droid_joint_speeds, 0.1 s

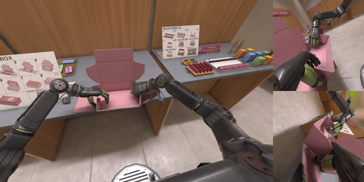R joints 43 40 -43 101 72 -58 -63, 535 -122 870, 53 6 -85, -2 100 5, 0, tips 14 41 124, 21 53 126, 4 52 123, -12 51 121, -28 50 109. L joints 49 35 -41 90 91 -75 -34, 485 96 895, -11 -23 -97, -29 94 -19, 43, tips 15 -16 125, 21 -74 125, 4 -75 126, -12 -74 122, -28 -77 109. Torso joints 385. Base. Camera 99 -18 1356, 68 -16 -71, -23 -97 0

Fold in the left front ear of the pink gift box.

[0.00, 0.00, 0.00, 0.00, 0.00, 0.00, 0.00, 1.00, 0.000, 0.000, 0.000, 0.000, 0.000, 0.000, 0.000, 0.000, 0.000, 0.000, 0.000, 0.000, 0.000, 0.000, 0.000, 0.18, -0.36, -0.12, -0.43, 0.28, -0.38, -0.48, 0.71, 0.007, -0.014, -0.009, 0.000, 0.000, 0.000, 0.000, 0.000, 0.000, 0.000, 0.000, 0.000, 0.000, 0.000, 0.000, 0.000, 0.000, 0.000, 0.00]
